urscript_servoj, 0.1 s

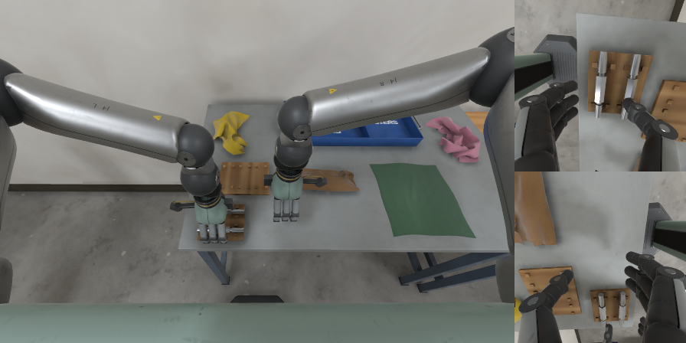R joints 100 21 -113 116 -69 0 2, 425 -75 99, 0 0 -100, -100 -1 0, 78, tips 0 -51 145, 23 46 147, 0 45 147, -23 47 147. L joints 96 28 -114 127 -69 -8 6, 371 111 75, -1 0 -100, 100 0 -1, 66, tips 0 44 145, 23 -42 147, 0 -40 147, -23 -42 147. Torso joints 812. Base. Head 0 54. Camera 128 0 668, 58 0 -81, 0 -100 0
servoj([1.7440, 0.3748, -1.9690, 2.0210, -1.2054, 0.0040, 0.0338]) # right
rq_move(98) # right
set_thumb([0.000, -0.051, 0.145]) # right
set_index([0.023, 0.046, 0.147]) # right
set_middle([0.000, 0.045, 0.147]) # right
set_ring([-0.023, 0.047, 0.147]) # right
servoj([1.6721, 0.4939, -1.9881, 2.2095, -1.2128, -0.1372, 0.0987]) # left
rq_move(121) # left
set_thumb([0.000, 0.044, 0.145]) # left
set_index([0.023, -0.042, 0.147]) # left
set_middle([0.000, -0.040, 0.147]) # left
set_ring([-0.023, -0.042, 0.147]) # left
set_torso([0.812])
set_base([0.000, 0.000, 0.0000])
set_head([-0.0008, 0.9487])

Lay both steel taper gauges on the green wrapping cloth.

servoj([1.7416, 0.3691, -1.9682, 2.0172, -1.2050, 0.0031, 0.0354]) # right
rq_move(114) # right
set_thumb([0.000, -0.046, 0.145]) # right
set_index([0.023, 0.041, 0.147]) # right
set_middle([0.000, 0.041, 0.147]) # right
set_ring([-0.023, 0.043, 0.147]) # right
servoj([1.6641, 0.4911, -1.9920, 2.2065, -1.2096, -0.1469, 0.0978]) # left
rq_move(138) # left
set_thumb([0.000, 0.040, 0.145]) # left
set_index([0.023, -0.037, 0.147]) # left
set_middle([0.000, -0.035, 0.147]) # left
set_ring([-0.023, -0.037, 0.147]) # left
set_base([0.000, 0.000, 0.0004])
set_head([-0.0026, 0.9487])
